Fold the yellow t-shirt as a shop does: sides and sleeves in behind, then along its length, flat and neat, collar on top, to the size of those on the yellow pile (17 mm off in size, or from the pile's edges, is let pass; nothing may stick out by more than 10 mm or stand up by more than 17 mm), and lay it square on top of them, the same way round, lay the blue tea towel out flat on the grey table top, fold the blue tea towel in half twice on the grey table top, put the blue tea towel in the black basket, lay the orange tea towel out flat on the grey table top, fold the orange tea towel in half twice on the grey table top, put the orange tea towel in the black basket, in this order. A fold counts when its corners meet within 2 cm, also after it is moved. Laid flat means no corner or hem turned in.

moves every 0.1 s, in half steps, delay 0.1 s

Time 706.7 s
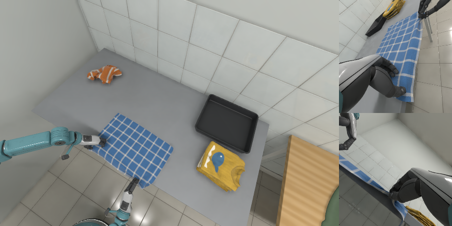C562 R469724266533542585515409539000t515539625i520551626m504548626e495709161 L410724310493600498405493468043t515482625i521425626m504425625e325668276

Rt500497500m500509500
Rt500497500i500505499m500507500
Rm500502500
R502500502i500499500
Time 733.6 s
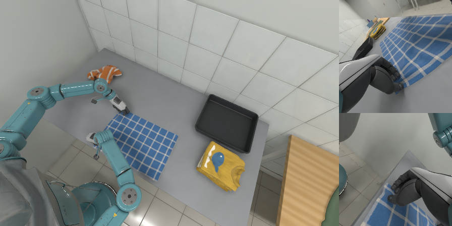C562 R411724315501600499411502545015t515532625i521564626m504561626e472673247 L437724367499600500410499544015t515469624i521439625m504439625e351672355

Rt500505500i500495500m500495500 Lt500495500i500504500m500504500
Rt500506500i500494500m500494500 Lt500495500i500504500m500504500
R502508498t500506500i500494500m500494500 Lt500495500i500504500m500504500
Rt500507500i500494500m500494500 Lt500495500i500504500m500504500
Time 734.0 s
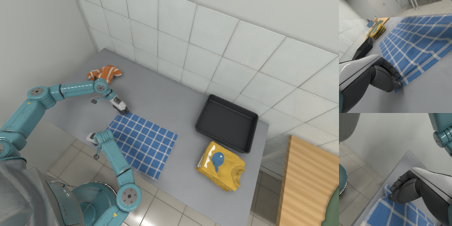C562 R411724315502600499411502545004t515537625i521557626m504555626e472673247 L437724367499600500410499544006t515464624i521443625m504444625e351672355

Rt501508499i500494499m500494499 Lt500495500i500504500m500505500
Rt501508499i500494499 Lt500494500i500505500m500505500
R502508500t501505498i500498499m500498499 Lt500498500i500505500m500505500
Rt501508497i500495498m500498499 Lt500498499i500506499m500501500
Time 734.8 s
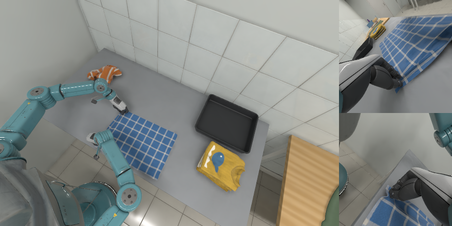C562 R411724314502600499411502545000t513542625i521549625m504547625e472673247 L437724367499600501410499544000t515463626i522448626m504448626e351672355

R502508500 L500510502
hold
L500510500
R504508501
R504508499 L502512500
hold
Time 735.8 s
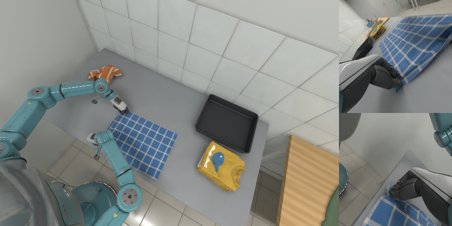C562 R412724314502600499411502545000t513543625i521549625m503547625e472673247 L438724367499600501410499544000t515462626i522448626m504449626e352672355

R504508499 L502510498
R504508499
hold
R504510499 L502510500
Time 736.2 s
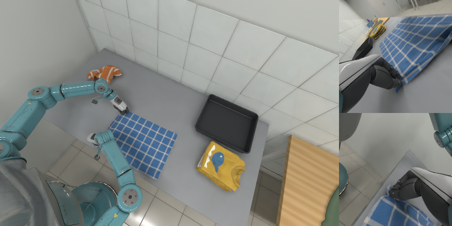C562 R412724314502600499411502545000t513543625i521549625m503547625e472673246 L438724367499600501410499544000t515462626i522448626m504449626e352672355

hold
R506508499
L500510500
R506510499
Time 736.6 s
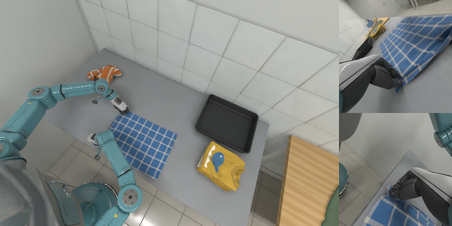C562 R413724314502600499411502545000t513543625i521549625m503548625e473673246 L438724367499600501410499544000t515462626i522448626m504449626e352672355

R504508499 L502510500
hold
L500512500
hold
L498510500
hold
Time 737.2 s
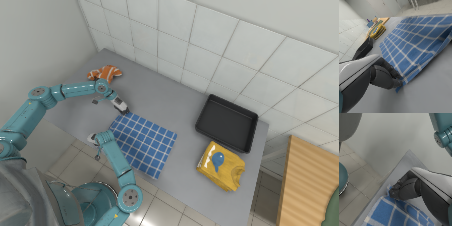C562 R413724314502600499411502545000t513543625i521549625m503548625e473673246 L439724366499600501410499544000t515462626i522448626m504449626e353672355

R504510499
hold
R504508499
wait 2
R504500499t503514495i499493497 L502504500t501482494i498510496m501505497
R507492497500500502500t504517494i499491496m501495498 L504496499t502479493i498512495m501506497
R508480497t504518494i499490496 L507484497
R509472495 L509472495i499513495
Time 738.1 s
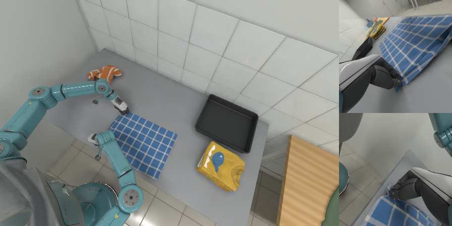C562 R414723314502600499411502545000t513543625i520548625m503548625e474673245 L439724366499600500410499544000t515462626i521448626m504448626e353672355

R509470495500498502500t504518493 L509468495498502498500t502479492m500507496
R509470495 L509470495
R508474497t504518493m501494497 L508476497
R507482497t502500500i501502501m500503500 L507480497
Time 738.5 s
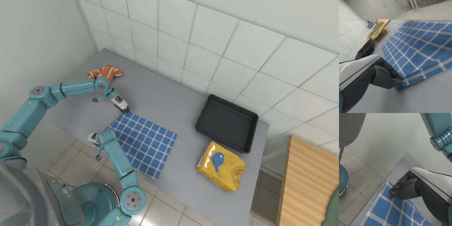C562 R415717313500600499410501544000t513543625i520548625m504548626e476670244 L441717365500600500410500544000t515461626i520447626m504448626e354670356

R502490498502500502500 L504490499
hold
R500500500500500500500
Rt501501499
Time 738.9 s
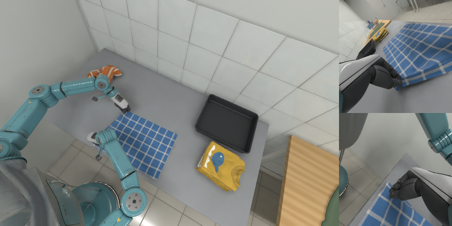C562 R416714312500600500410500544000t514542625i522551626m504550626e477670244 L442715365500600500410500545000t515462626i520447626m504448626e355669356

hold
R500502500t501502499m501499499
Ri500499499
R500504500t501503499 L498502500
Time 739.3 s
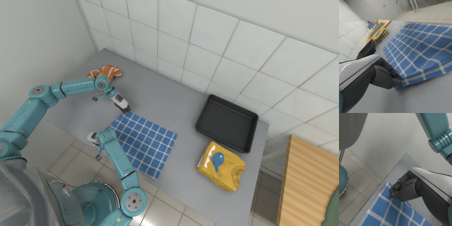C562 R416714312500600500410500544000t514542625i522551626m504551626e477669244 L442715365500600500410500544000t515462626i520447626m504448626e355669356

Ri500499499m500499500
hold
Rt501503499i500501500
Ri500502500
Rt501503499
hold
Rt501503499
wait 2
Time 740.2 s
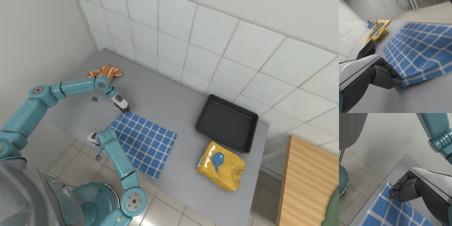C562 R416715312500600500410500544000t513541624i521548625m504550625e477670244 L442715365500600500410500544000t515462626i520447626m504448626e355669356

hold
Rt501502499i501503501
hold
hold
Rt501503499i500501500
hold
Rt501503499
hold
hold
hold
hold
Rt500503499i501502500
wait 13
Ri501503501
hold
Ri500503500
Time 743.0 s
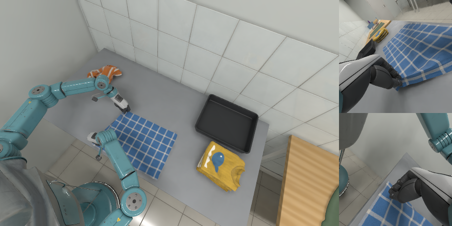C562 R416715312500600500410500544000t513541624i522549625m504550625e477670244 L442715365500600500410500544000t515462626i520447626m504448626e355669356

Ri500502500
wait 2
R498500502t500496500i501510502m500506500
R495502505t500484501i501520502m500513501
R493504505t500476500i501526501m500523501
R493504505i500521500m500517500
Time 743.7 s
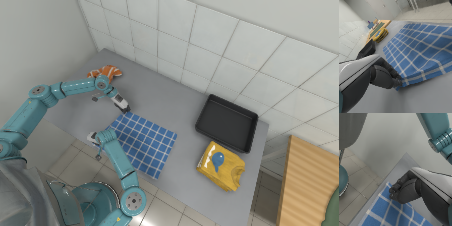C562 R416715313500600500410500544003t513537624i523556627m504555625e476670244 L442715365500600500410500544000t515462626i520447626m504448626e355669356

R495502503t501488499i499513498m500514499
R495502503i499505499
R495504505t501499500i499501499
R493504505m500501500
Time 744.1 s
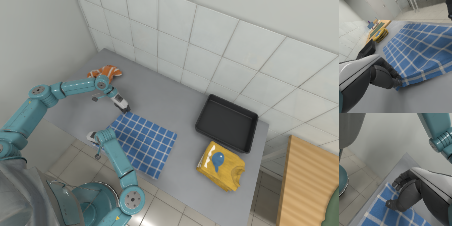C562 R415716313500600500410500544043t514517624i522576626m504574625e475670245 L442715365500600500410500544000t515462626i520447626m504448626e355669356

R493502505
R493502505
R495504505t501501500i499499499
R495504503
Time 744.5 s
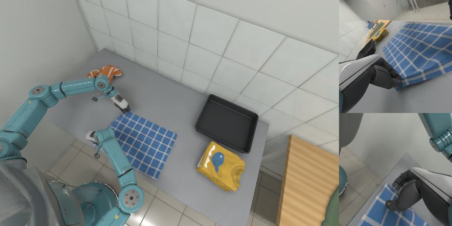C562 R413716315500600500410500544044t514517624i522576626m504575625e473670246 L442715365500600500410500544000t515462626i520447626m504448626e355669356

hold
hold
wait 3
R500498500
hold
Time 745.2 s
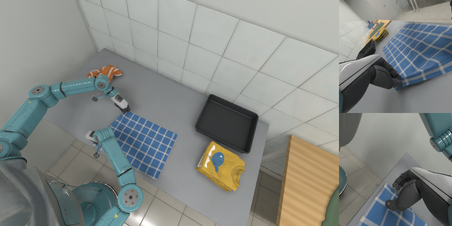C562 R413717315500600500410500544043t515518624i521575625m504575625e473671247 L442715365500600500410500544000t515462626i520447626m504448626e355669356

hold
hold
R500508502
R500516502
R498522502
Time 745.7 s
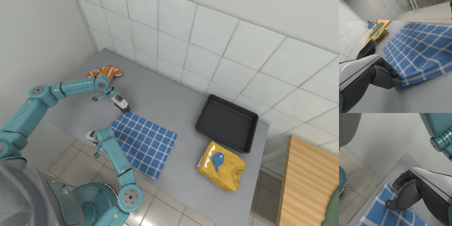C562 R413718315500600500410500544043t515518624i521575625m504575625e473671247 L442715365500600500410500544000t515462626i520447626m504448626e355669356

R498526502498500498500
R498524502e495502503
R498520502
hold
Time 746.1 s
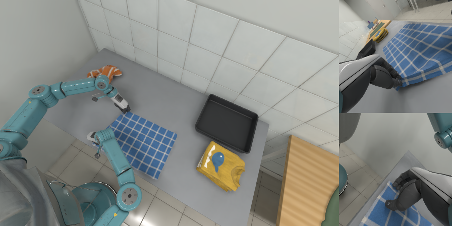C562 R412722316501600499410501544043t515518624i521575625m504575625e472673247 L442715365500600500410500544000t515462626i520447626m504448626e355669356

R500504500
hold
hold
R500502500500502500500
R500504500
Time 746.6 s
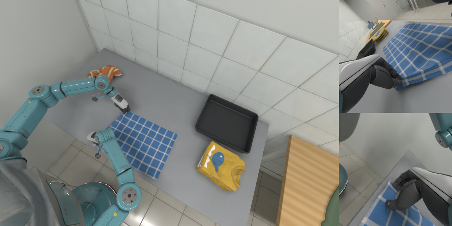C562 R412723316501600499410501544043t515518624i521575625m504575625e471673247 L442715365500600500410500544000t515462626i520447626m504448626e355669356

R500506498
R500508500
R500510500i500500501
Rt500503500i500499500
